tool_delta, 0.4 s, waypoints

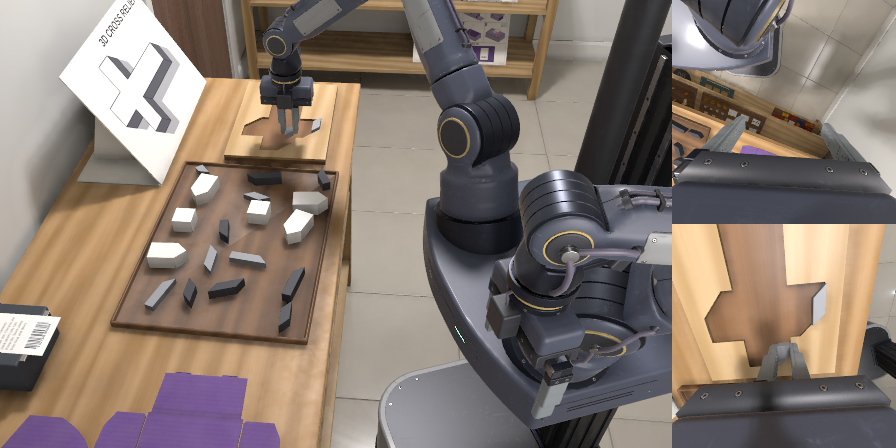R -116 877 1238, 0 100 0, 100 0 -9, 16. L 199 633 434, 0 100 0, 26 0 -97, 110. Base. Camera 930, -1 69 72, 100 1 0

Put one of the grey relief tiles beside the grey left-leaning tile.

R501502504500500501493 L500500500 B500500500
